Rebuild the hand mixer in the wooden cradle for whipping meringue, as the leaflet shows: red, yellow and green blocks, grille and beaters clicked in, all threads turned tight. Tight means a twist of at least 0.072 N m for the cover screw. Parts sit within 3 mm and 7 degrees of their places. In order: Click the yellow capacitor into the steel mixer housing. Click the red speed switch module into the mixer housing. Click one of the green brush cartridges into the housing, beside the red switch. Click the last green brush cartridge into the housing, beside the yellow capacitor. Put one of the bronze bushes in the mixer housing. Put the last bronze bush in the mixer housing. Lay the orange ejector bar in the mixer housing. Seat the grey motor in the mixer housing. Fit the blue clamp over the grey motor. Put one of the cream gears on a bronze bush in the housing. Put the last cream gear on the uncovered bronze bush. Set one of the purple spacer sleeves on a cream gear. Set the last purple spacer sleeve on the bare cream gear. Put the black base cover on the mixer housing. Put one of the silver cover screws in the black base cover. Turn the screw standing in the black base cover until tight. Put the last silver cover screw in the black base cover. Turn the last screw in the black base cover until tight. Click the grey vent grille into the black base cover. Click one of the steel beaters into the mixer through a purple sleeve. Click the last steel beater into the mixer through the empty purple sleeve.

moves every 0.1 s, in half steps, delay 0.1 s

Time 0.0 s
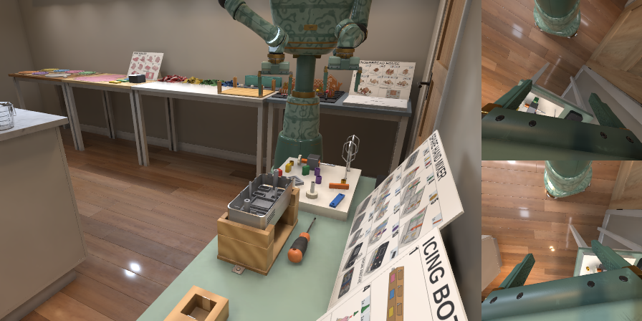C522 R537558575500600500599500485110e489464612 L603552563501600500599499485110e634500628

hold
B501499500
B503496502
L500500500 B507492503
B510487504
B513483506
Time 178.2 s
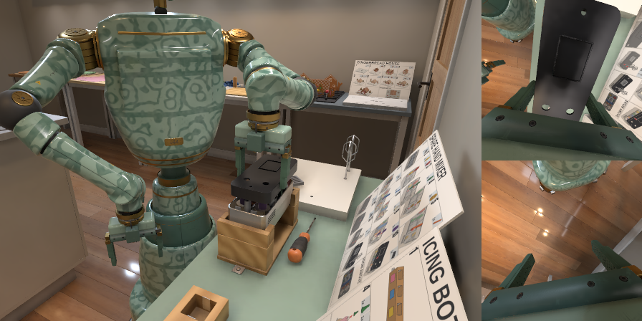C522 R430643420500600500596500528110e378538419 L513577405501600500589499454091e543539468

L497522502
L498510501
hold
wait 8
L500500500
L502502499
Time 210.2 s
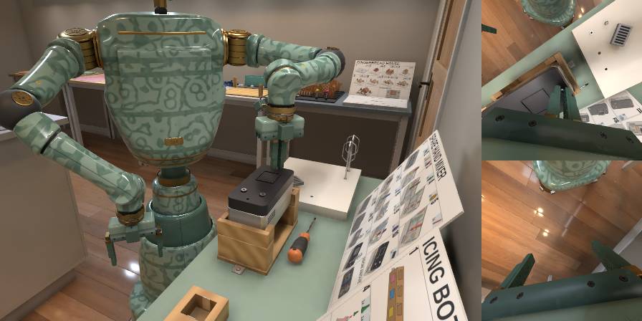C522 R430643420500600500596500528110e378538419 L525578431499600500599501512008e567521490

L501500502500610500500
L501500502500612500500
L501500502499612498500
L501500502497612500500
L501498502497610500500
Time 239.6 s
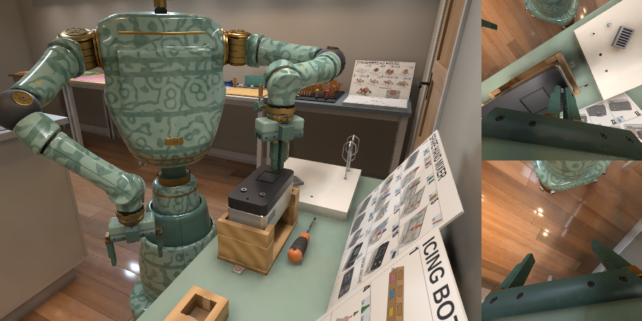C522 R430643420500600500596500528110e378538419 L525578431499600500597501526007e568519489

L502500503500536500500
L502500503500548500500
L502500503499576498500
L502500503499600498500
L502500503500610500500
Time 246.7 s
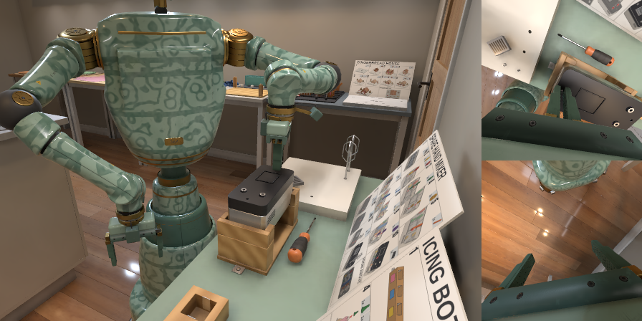C522 R430643420500600500596500528110e378538419 L526578431500600500456500410007e566530490

L498498501498584501500
L498498501498556501500
L500498503500540500500e496514501
L500498503500536500500
L498498501500536500500
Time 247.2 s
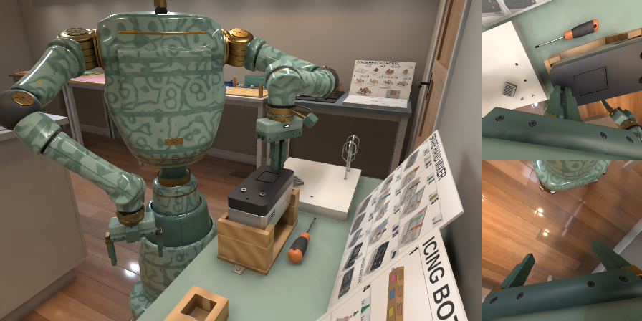C522 R430643420500600500596500528110e378538419 L525578431500600501412500452007e565534491

L498500501500536500500
L500500500498536501500
L500500500498534501500
L500500500499534498500
L500498503499536498500
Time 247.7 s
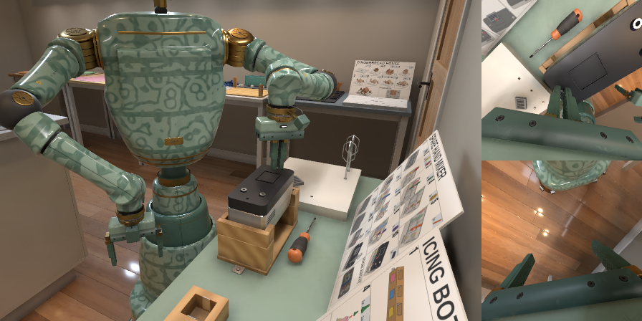C522 R430643420500600500596500528110e378538419 L525578431499600500401499483007e564536491

L500498503500536500500
L500500500500488500500
L500500500500474500500
hold
hold
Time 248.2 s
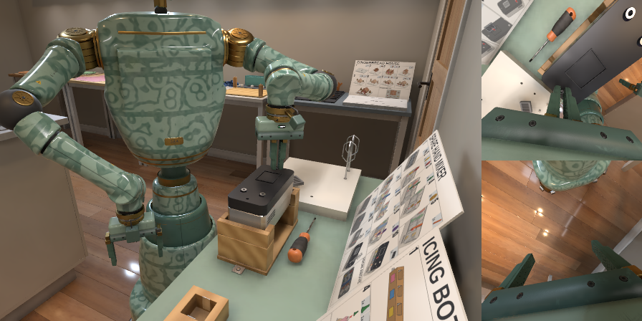C522 R430643420500600500596500528110e378538419 L525578431500600500401500488007e564536491

hold
L500500500500520500500
L500500500500538500500
L500500500500546500500
L500500500500548500500
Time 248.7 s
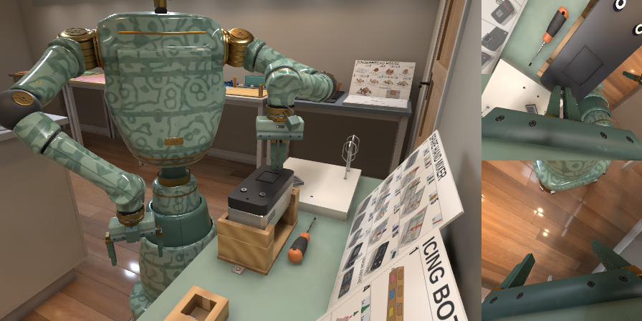C522 R430643420500600500596500528110e378538419 L525578431500600500401500510007e563537491

L500500503500548500500
L500500503498544501500
L501500502498528501500
L501500502500510500500
hold
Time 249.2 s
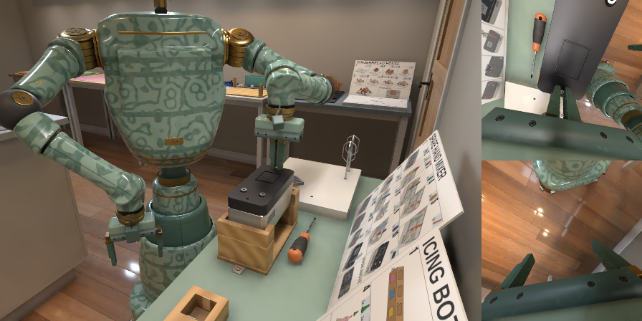C522 R430643420500600500596500528110e378538419 L525578431500600500408500540007e563539491

hold
L500500500500498500514
hold
hold
hold
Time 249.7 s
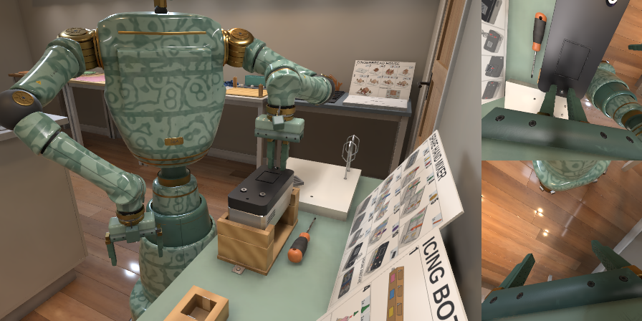C522 R430643420500600500596500528110e378538419 L525578431500600500408500539021e563539491

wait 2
L500482503
L501468504
L503470520500494500500
L506484541500486500500
L509506558500474500500
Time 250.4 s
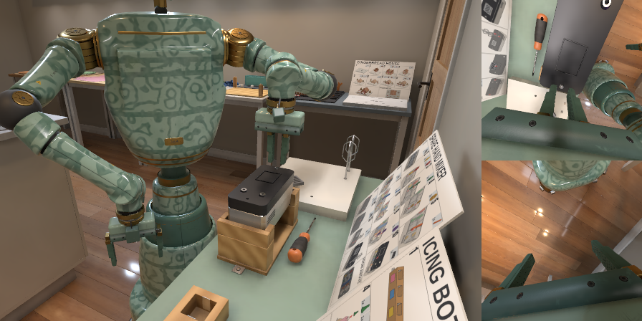C522 R430643420500600500596500528110e378538419 L526573434500600500407500536021e566534494

L511528570502466499500e525506562
L512540574503464500500e521512570
L510542573501464502500
L510542573500462500500
L513540573500462500500
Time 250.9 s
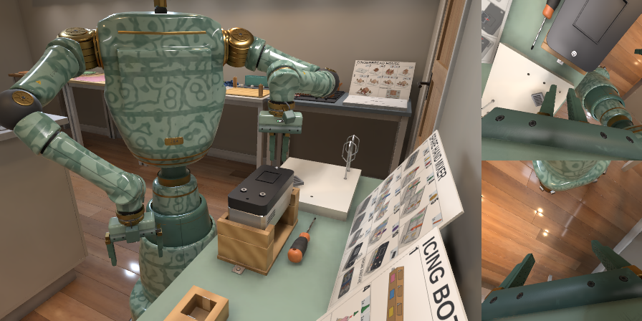C522 R430643420500600500596500528110e378538419 L529583454500600500400500502021e572535512

L513540573501464502500
L512542571500464500500
L510542565502464499500
L509544561502468499500
L507546548500476500500
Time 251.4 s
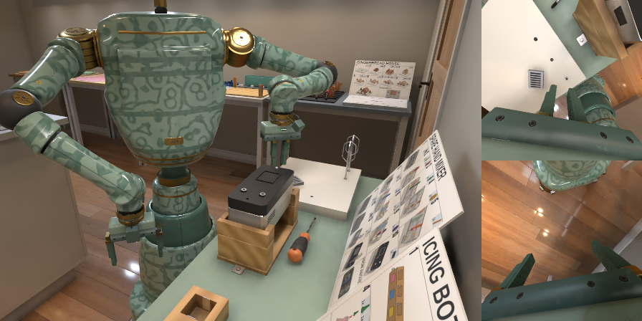C522 R430643421500600500596500528110e378538419 L532593471500600500404501472021e575530530

L504544535500486500500
L505536519501494502500
L502526506
L498514501500500500500
L498504501
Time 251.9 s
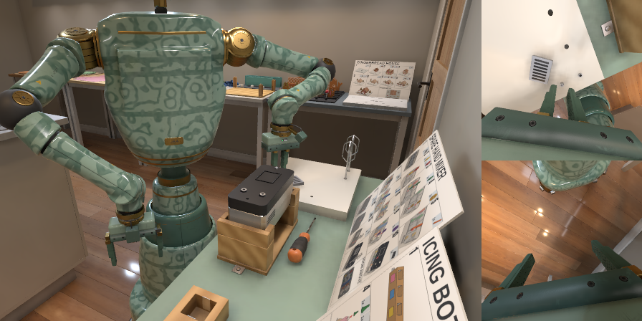C522 R430643420500600500596500528110e378538419 L533603477500600501407500463021e574531533

hold
hold
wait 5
L500514500
L500526500
L498530501
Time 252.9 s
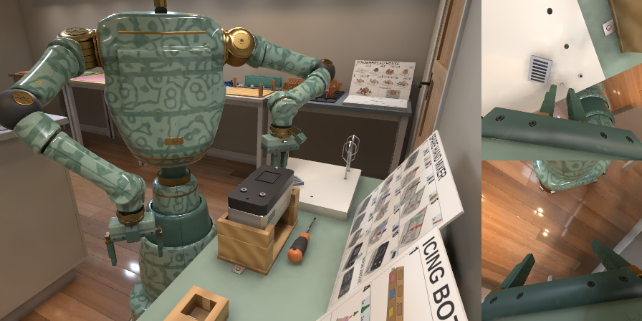C522 R430643420500600500596500528110e378538419 L533606477500600500407500463021e574532533

L498524501
L498512501
hold
L501500502
hold
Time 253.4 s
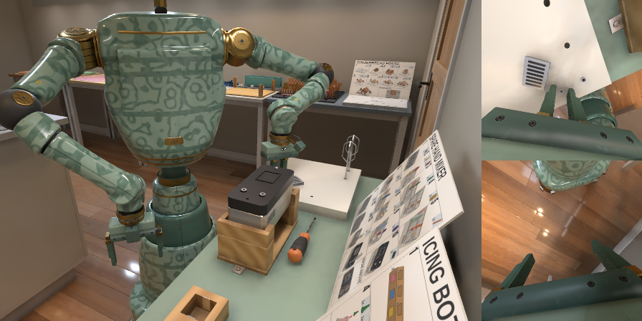C522 R430643420500600500596500528110e378538419 L533610477500600500407500463021e573534533

L500500500500500500485
hold
hold
hold
hold
L500498500500500500497
L500498500500500500504
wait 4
L498478501
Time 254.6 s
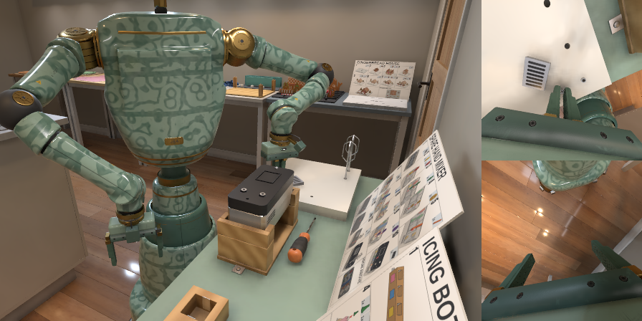C522 R430643420500600500596500528110e378538419 L533609477500600501407500463008e573534533

L499456498
L495440486500494500500
L491434472500488500500
L485436451500478500500
L480440437500470500500
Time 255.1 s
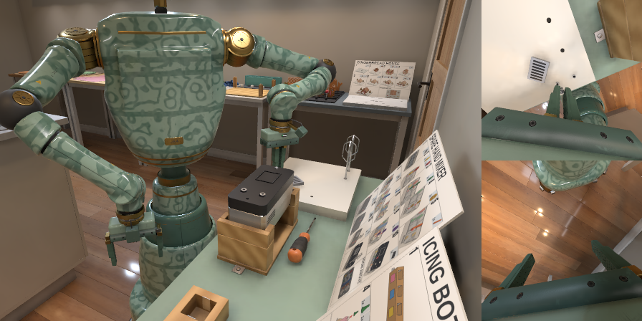C522 R430643421500600500596500528110e378538419 L530593469500600500412500452008e574532529

L476446430503464500500
L476448430503462500500
L476448430500464500500
L476450430499464498500
L475454428500462500500
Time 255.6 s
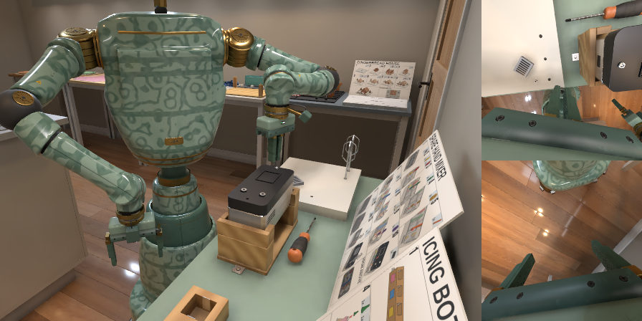C522 R430643421500600500596500528110e378538419 L524579450500600500434500425008e571534507

L476456425500462500500
L476464423500464500500
L474472419500464500500
L472480418499462498500
L472484418499462498500
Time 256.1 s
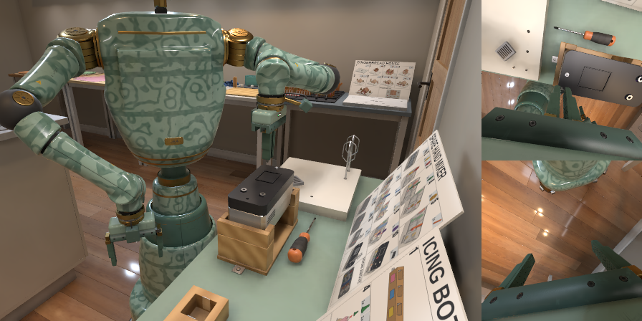C522 R430643420500600500596500528110e378538419 L518572429500600501463501407008e563529485

L474488417497464500500
L473492415497464500500
L473492415497462500500
L473492415498464501500
L474496419497466500500e439496446
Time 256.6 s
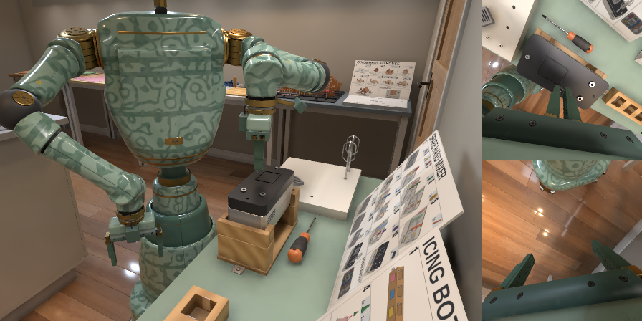C522 R430643420500600500596500528110e378538419 L511569408500600501493501400008e549525468

L474500424497468500500e435500452
L479508433497476500500
L484518447497486500500
L491524469
L497524490
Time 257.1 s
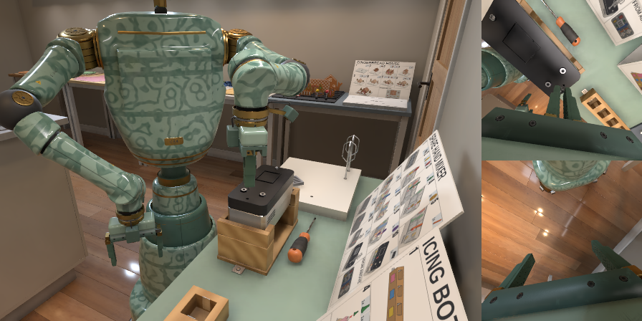C522 R430643420500600500596500528110e378538419 L506573392500600501512501401008e534526458

hold
L501506502
hold
hold
hold
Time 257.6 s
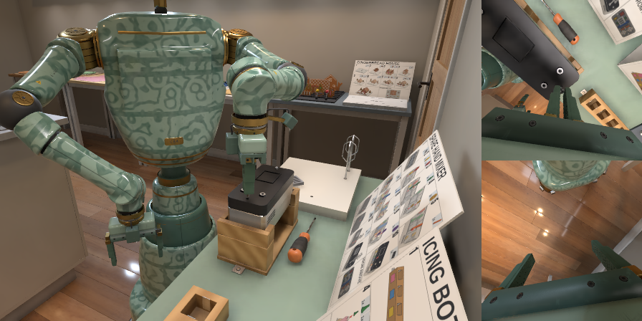C522 R430643420500600500596500528110e378538419 L506574392500600500512500401008e534527458

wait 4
L500502503
L500506503
L500508503
L498508501
L500504500
hold
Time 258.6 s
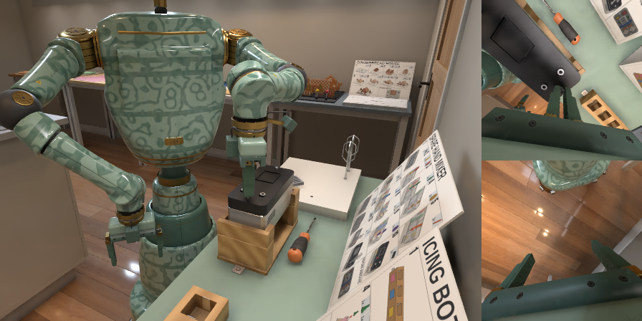C522 R430643420500600500596500528110e378538419 L506576392500600500512500401008e534528459

hold
hold
L500500503
L500504503
L500506500
L500506500
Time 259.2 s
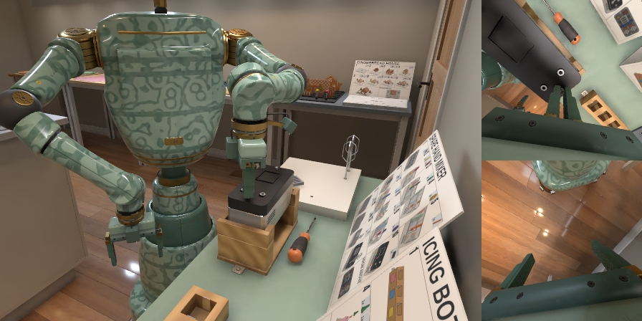C522 R430643420500600500596500528110e378538419 L506577392500600500512500401008e534529459

hold
L501502502
hold
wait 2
L501502502
hold
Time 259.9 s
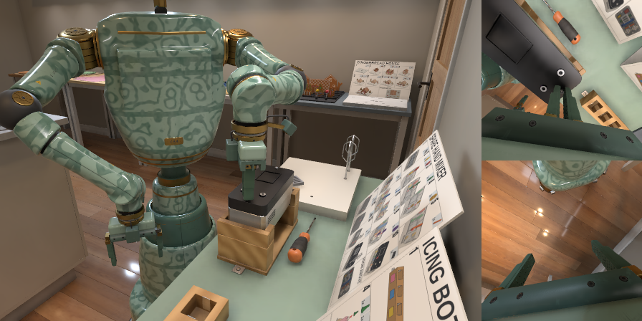C522 R430643420500600500596500528110e378538419 L506578392499600500512500401008e534529459

L501504502
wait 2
L501504502500540500500
L501504502500582500500
L501504502500600500500
L501504502500602500500
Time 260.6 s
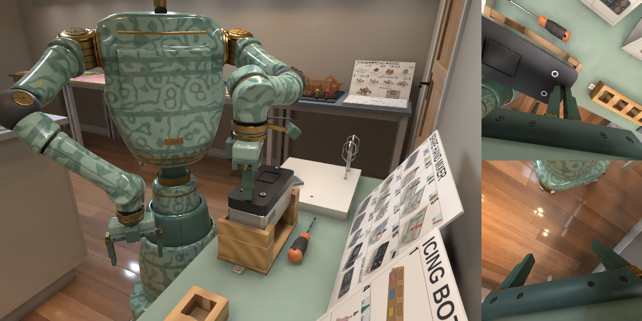C522 R430643420500600500596500528110e378538419 L506578392499600500456500410008e533531459

L500504503499602498500
L500504503497602500500
L500504503498602501500
L500504503500602500500
L500504503500602500500
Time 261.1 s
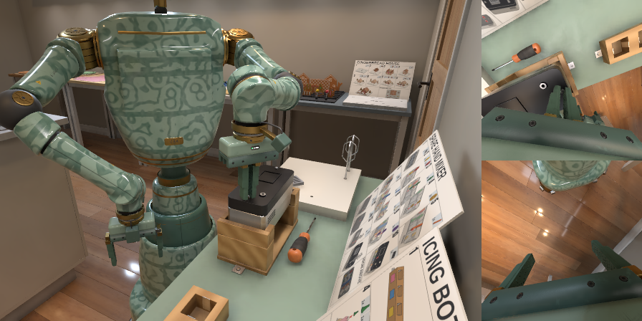C522 R430643420500600500596500528110e378538419 L506578392499600500404499473008e531534459

L500502503500600500500
L500502503500602500500
L500502503500602500500
L500502503498602501500
L500502503498594501500
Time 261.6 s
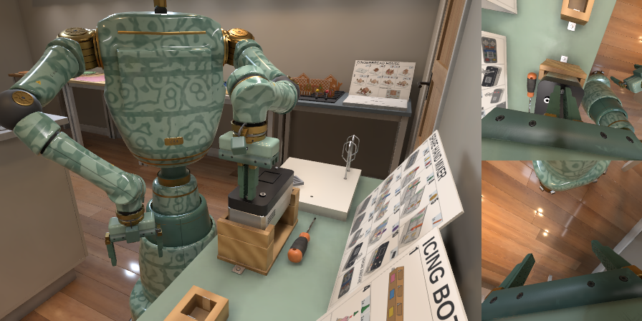C522 R430643420500600500596500528110e378538419 L506578392499600500426499568008e530536459

L500502503500560500500
hold
L501502502500506500500
L501502502500502500500
hold
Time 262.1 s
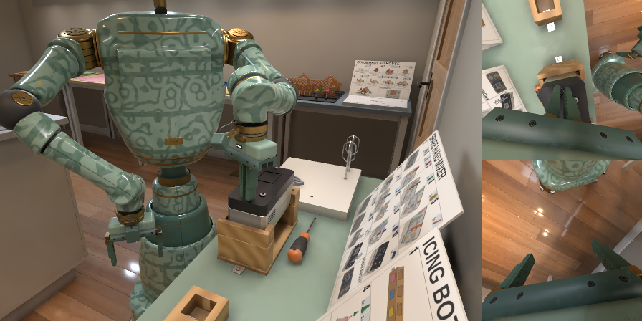C522 R430643420500600500596500528110e378538419 L506578392499600500440500580008e529537459

L500502503502500499510
L500502503502500499509
L500502503500500500500
hold
L500498500500492500500
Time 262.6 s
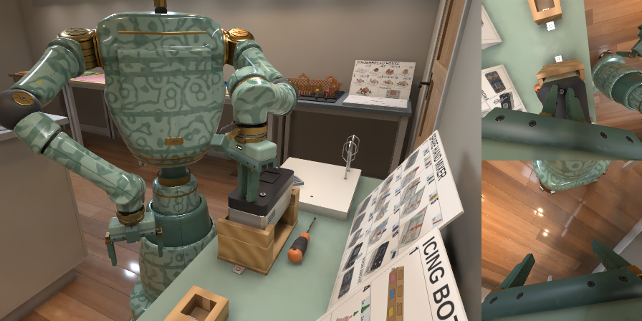C522 R430643420500600500596500528110e378538419 L506578393499600500439499580017e529537460

L500498500500454500500
L498498501500416500500
L500498500502396499500
L500498500502392499500
L498498501500392500500
